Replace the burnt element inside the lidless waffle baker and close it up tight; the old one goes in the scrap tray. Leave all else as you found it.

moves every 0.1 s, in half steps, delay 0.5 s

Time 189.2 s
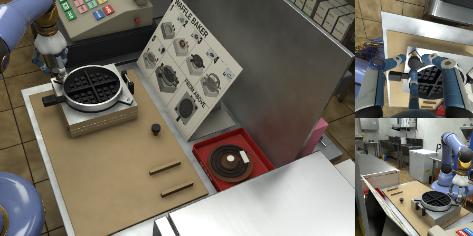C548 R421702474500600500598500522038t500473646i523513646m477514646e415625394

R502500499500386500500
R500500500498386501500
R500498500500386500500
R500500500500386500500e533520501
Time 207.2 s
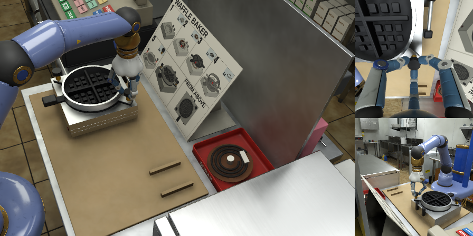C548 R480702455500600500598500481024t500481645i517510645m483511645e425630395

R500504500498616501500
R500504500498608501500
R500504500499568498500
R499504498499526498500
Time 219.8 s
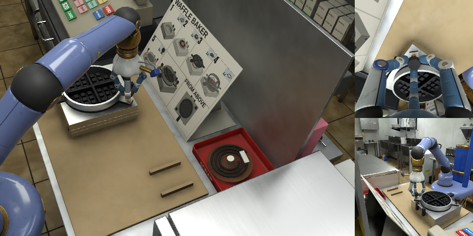C548 R480702455500600500416500445027t500479647i519511647m482511647e441634383

R499496498500614500500t500534477i460477464m540477463
R499496498500614500500i460477463m540477462
R499496498500616500500
R497496500499614498500
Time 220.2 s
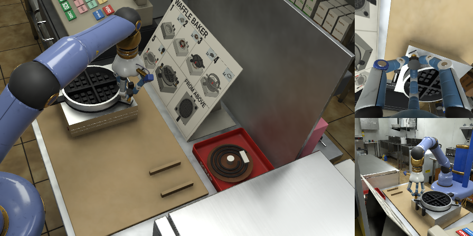C548 R480703455500600500402500482023t500480645i518510645m484509645e439633384

R497496500499614498500
R497496500500616500500
R497496500500616500500
R497496500500616500500
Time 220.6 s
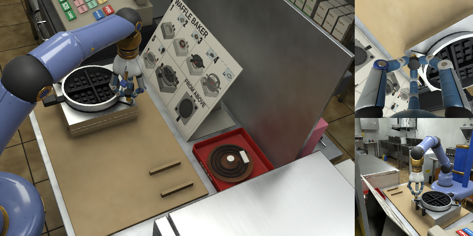C548 R480703455500600500423500563022t500481645i517510645m484509645e436632387

R497496500500614500500
R498496501500614500500
R498496501499614498500
R498496501499614498500
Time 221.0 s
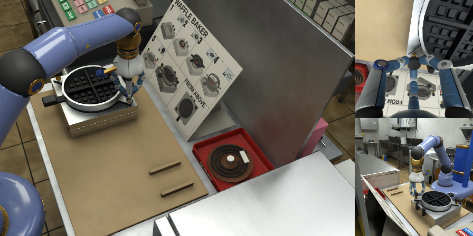C548 R480703454500600500498500600022t500481645i517510645m484509645e432631389

R498496501500614500500
R498496501502614499500
R500496500500614497500
R501496502499616498500
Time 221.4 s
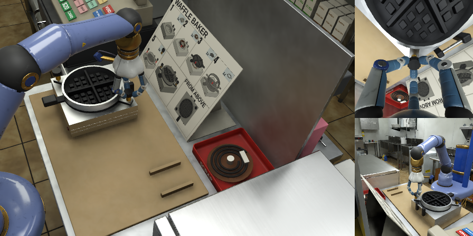C548 R480703454500600500575500566022t500481645i517510645m484509645e429630392

R501494502500614500500t500534476i461475463m541478462
R501494502500616500500
R501494502499616498500
R503494500499614498500
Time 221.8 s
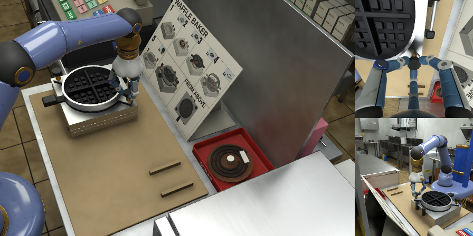C548 R480703454500600500599500486022t500481645i517510645m484509645e426630395

R503494500499614498500
R502494499499608498500
R502494499500568497500
hold
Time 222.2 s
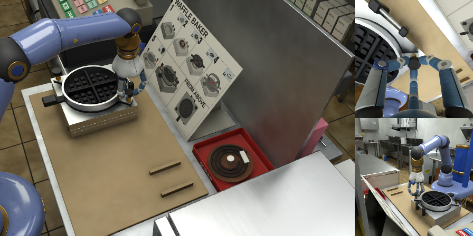C548 R480703454499600500554501416022t500481645i517510645m484509645e423630398

R503494498500504500500
hold
hold
R503494498500496500500t500526484i467480474m533482474
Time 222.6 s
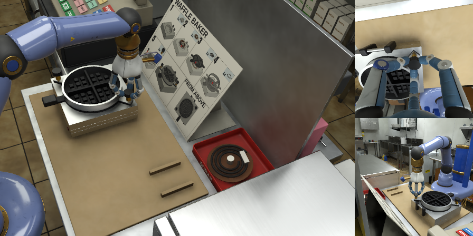C548 R480703455499600500473500404022t500481645i517510645m484509645e420631401

R503494498500494500500t500510496i487492494m513493494
R503494498500492500500t500499500i500500501m500500501
R502494499500484500500t500499500i501500500m500501500
R502496499500446500500t500499499i502500499m500501499
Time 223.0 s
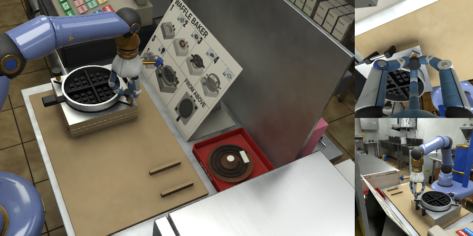C548 R480703455500600500462500407022t500481645i517510645m484509645e419631401

R502498499500406500500t500499499i502500499m500501498
R502500499500388500500t500497500i503501500m499502499
R502500499500384500500t500497500i502501500
R500500500501384502500t500498500m500501499
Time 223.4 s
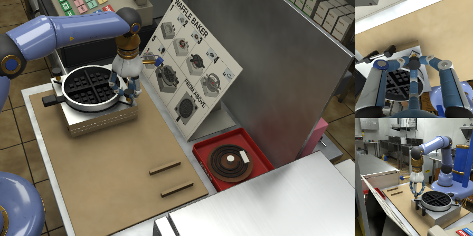C548 R480702455499600500465500406025t500480646i518511646m483509647e420631401

R497500500501384502500t500501500
R499500498501384502500t500501500m499500500
R500500500500386500500t500499501i501501501m497501501
R500500500500386500500t500497501i502501501m497502501
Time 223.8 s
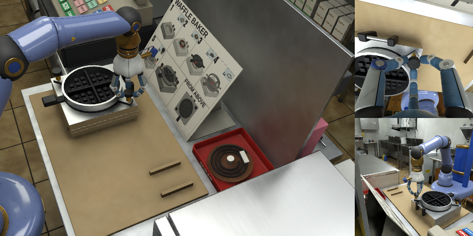C548 R480702455500600500523500403030t500477645i520512646m480511646e422631399

R500500500501386502500
R500500500500386503500
R500500500500386500500
R500500500500386500500t500499500
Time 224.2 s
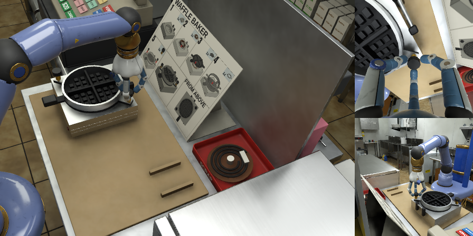C548 R480702454500600500590500456032t500477645i521512646m480512645e424630396

R499498498500384500500
R500500500501384502500
R500500500501384502500e523504484
R500500500500386500500
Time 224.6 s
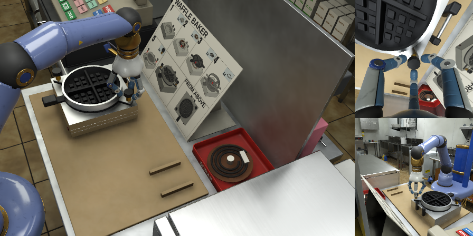C548 R480702454500600500592500539037t500474646i523513646m477513646e428630393

R500500500500386500500
R497500500498384501500
R500500500500384500500
R500500500500386500500
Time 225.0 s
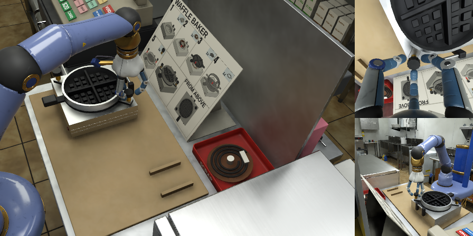C548 R480702455500600500529500596037t500473646i523513646m477514646e431630390

R500500500500386500500
R498500501500384500500
R499500498500384500500
R499500498501384502500
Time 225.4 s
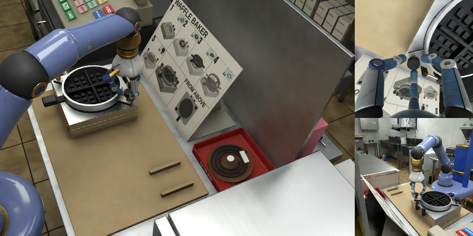C548 R480702454500600500446500584037t500473646i523513646m477514646e435631388

R500500500501394502500
R500500500500434500500
R500498500500476500500
R498500501500496500500
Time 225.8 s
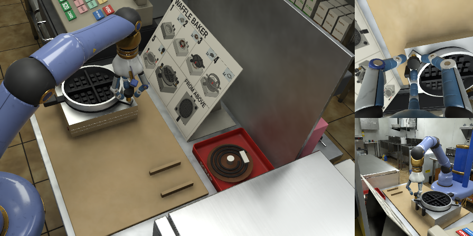C548 R480703455500600500401500514037t500473646i523513646m477514646e438633385

R500500500
Rt500502500i498499500m501499500
Rt500507500i496498500m503498500
R500500500500502500500
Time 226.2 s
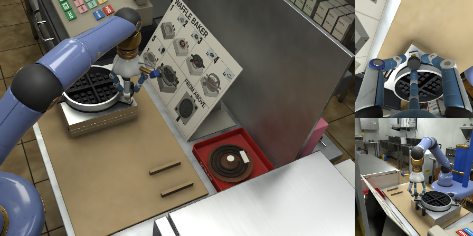C548 R480703454500600500416500445037t500473646i523513646m477514646e441634383

Rt500504500i496498500m503498500
Rt500499500i496498500m503498500
R500498500500502500500i500499500m503498501
R500498500500504500500m503498501
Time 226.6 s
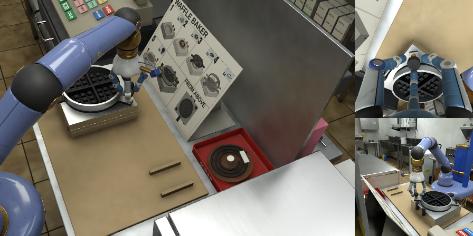C548 R480703455500600500417500444037t500473646i523513646m477513646e441634383

R500500500500508500500t500506498i492495496m506496497
R500500500500518500500t500516493i479488488m518490489
R500500500500556500500t500519492i475486486m521488486
R500498500500594500500t500521489i472485482m524485483
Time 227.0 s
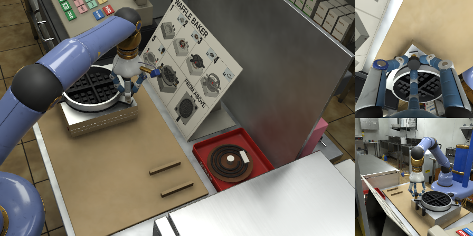C548 R480703455500600500417500445029t500478647i519511647m481511646e441634383

R500498500500612500500t500524487i469483478m527483480
R500498500499614498500t500527484i465481473m531481475
R500496500499614498500t500530481i462479468m534479470
R499496498500616500500t500533478i460477463m537477465
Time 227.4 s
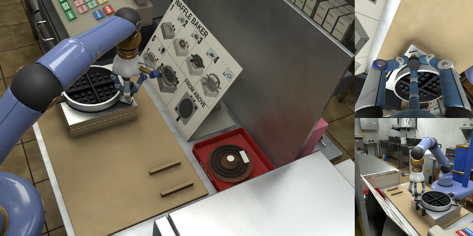C548 R480703455500600500413500451025t500479646i518510646m484510646e441634383

R499496498500614500500t500534476i459476461m538476463
R500496500500614500500
R499496498499614498500t500534477
R499496498499614498500
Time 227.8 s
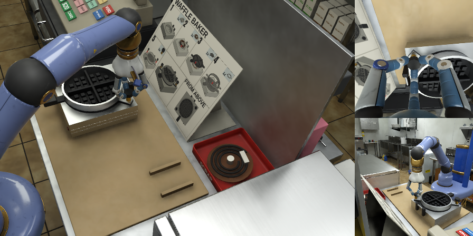C548 R480703455500600500403500525023t500480645i517510646m484510645e437632386

R499496498500616500500
R499496498500614500500
R499496498499614498500
R499496498499616498500
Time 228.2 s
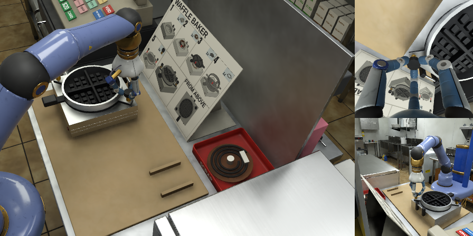C548 R480703455500600500457500590022t500480645i517510646m484510645e434631388

R500496500500616500500
R500496500500614500500
R500494500499614498500
R500494500499616498500
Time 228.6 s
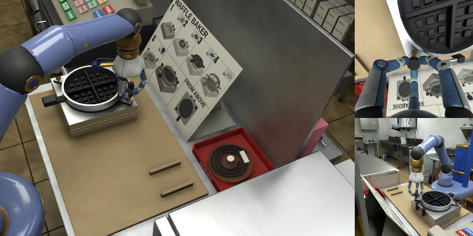C548 R480703455499600500540500592022t500481645i516510646m484510645e431630391

R500494500499616498500
R500494500499614498500
R500494500499614498500
R500494500502614499500
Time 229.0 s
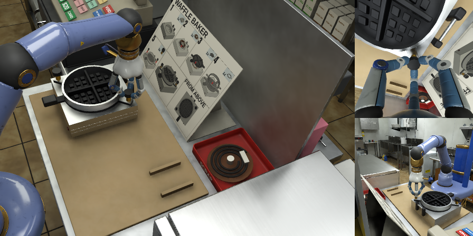C548 R480703454499600500596501529022t500480645i516510645m484510645e427630394

R500494500502616499500
R500494500499616498500
R501494502499616498500
R501494502499606498500
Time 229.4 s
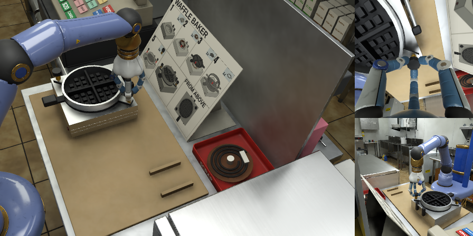C548 R480703454500600500584500446022t500480645i516510645m484510645e424630397

R503494500500566500500
R503494500500524500500
hold
hold
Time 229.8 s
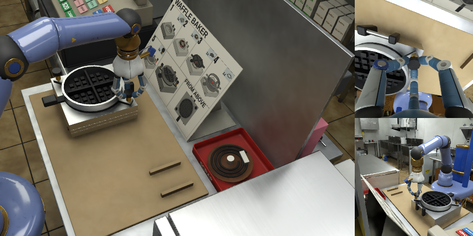C548 R480703454500600500513500401022t500481645i516510646m484510645e421630399

Rt500527484i467480473m531480475
R502494499500494500500t500510496i487492494m512492494
R502494499500492500500t500499500i500500501m500500501
R500494500500484500500t500499500i501500500m499501500
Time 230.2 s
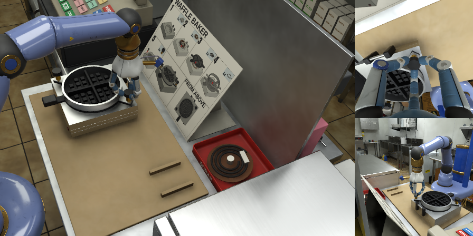C548 R480703454500600500463500407022t500481645i516510646m484510645e419631401

R500496500500446500500t500499499i501500499
R500500500500406500500t500498500i501500499m500501499
R502502499500388500500t500497500i502501499m499501499
R500500500501386502500t500497500i503501499m499501499
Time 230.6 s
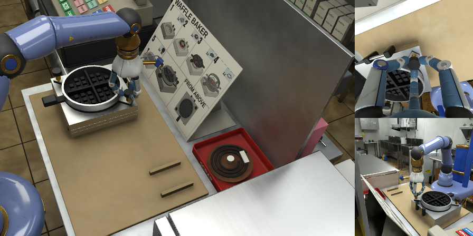C548 R480703454500600500464500407024t500480645i517511646m483510646e419631401

R500500500501384502500t500500499m499501499
R499500498500386500500i501500500
R499500498500386500500t500500501i502501501m498501501
R500500500500384503500t500498501m497501501
